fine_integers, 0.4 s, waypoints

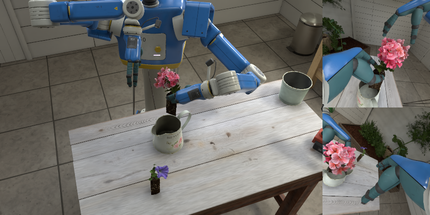R 443 5 339, 0 0 -100, 100 0 0, 96, tips 15 -12 123, 21 106 124, 4 106 125. L 459 143 258, -55 -54 -64, -70 71 0, 14, tips 15 -26 124, 16 -65 126, 7 -45 64. Base. Camera 1280 200 1031, -69 -9 -71, -12 99 0
44292,507,33937,22213,22210,-46,9600,1501,-1199,12308,2122,10561,12426,403,10631,12534,45910,14250,25803,8723,-21253,4067,1409,1515,-2586,12422,1572,-6521,12551,665,-4470,6362,0,0,0

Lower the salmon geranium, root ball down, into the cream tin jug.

44241,553,33956,22214,22213,-45,9600,1500,-1198,12309,2123,10560,12426,403,10630,12534,47357,12361,24728,8780,-21265,4148,27,1618,-3537,12210,1657,-5592,12297,664,-4473,6353,7,18,-1
